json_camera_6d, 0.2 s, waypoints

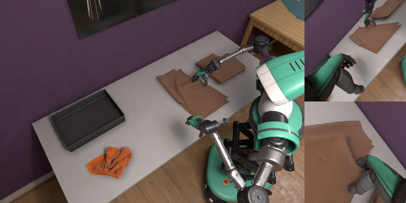R 353 -132 1658, 17 69 71, -80 -32 50, 64, tips 15 7 124, 22 86 125, 4 86 125, -12 87 122, -27 89 109. L 246 151 1256, 0 60 80, 33 76 -56, 75, tips 15 -2 124, 21 -92 125, 4 -92 125, -12 -92 122, -28 -93 108. Base. Camera 1279, 0 -60 -80
{"right": {"position": [0.353, -0.132, 1.658], "rotation": [-0.571, 0.654, -0.496, -0.803, -0.320, 0.503], "gripper": 0.064, "thumb": [0.015, 0.007, 0.124], "index": [0.022, 0.086, 0.125], "middle": [0.004, 0.086, 0.125], "ring": [-0.012, 0.087, 0.122], "little": [-0.027, 0.089, 0.109]}, "left": {"position": [0.246, 0.151, 1.256], "rotation": [0.944, -0.267, 0.196, 0.331, 0.757, -0.563], "gripper": 0.075, "thumb": [0.015, -0.002, 0.124], "index": [0.021, -0.092, 0.125], "middle": [0.004, -0.092, 0.125], "ring": [-0.012, -0.092, 0.122], "little": [-0.028, -0.093, 0.108]}, "base": [0.000, 0.000, 0.000]}

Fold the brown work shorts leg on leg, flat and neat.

{"right": {"position": [0.346, -0.141, 1.663], "rotation": [-0.571, 0.654, -0.497, -0.803, -0.319, 0.503], "gripper": 0.055, "thumb": [0.015, 0.011, 0.124], "index": [0.021, 0.082, 0.125], "middle": [0.004, 0.082, 0.125], "ring": [-0.012, 0.082, 0.122], "little": [-0.027, 0.086, 0.109]}, "left": {"position": [0.253, 0.138, 1.267], "rotation": [0.957, -0.234, 0.171, 0.290, 0.768, -0.572], "gripper": 0.054, "thumb": [0.015, -0.014, 0.124], "index": [0.021, -0.080, 0.125], "middle": [0.004, -0.080, 0.125], "ring": [-0.012, -0.081, 0.122], "little": [-0.028, -0.082, 0.109]}, "base": [0.000, 0.000, 0.000]}
